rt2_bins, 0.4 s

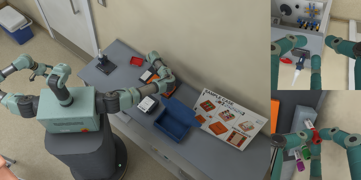R 522 -577 88, 28 -37 -88, 53 -71 47, 12, tips 0 -14 146, 13 7 146, -13 7 146. L 423 236 183, 12 -40 -91, 19 91 -38, 33, tips 0 25 147, 21 -12 146, -21 -12 146. Base. Camera -481 -303 1533, 49 -3 -87, -6 -100 1

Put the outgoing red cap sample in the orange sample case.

0 108 141 159 156 128 98 255 128 128 128 128 128 128 128 128 128 128 128 128 128 128 128 195 128 128 128 128 128 128 128 128 128 128 128 128
